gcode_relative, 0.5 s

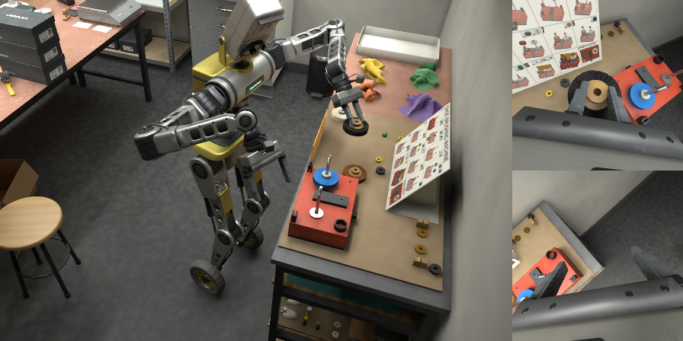R 441 -399 353, 55 -15 -82, -26 -97 0, 110. L 463 169 264, 68 -29 -68, -39 -92 0, 32. Base. Camera 876 -1186 1232, -39 63 -67, 83 56 3

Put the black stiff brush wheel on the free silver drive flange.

T2 G91 G1 X-12.6 Y-116.0 Z17.7 A0.2 B-0.3 C-8.6 S22.2
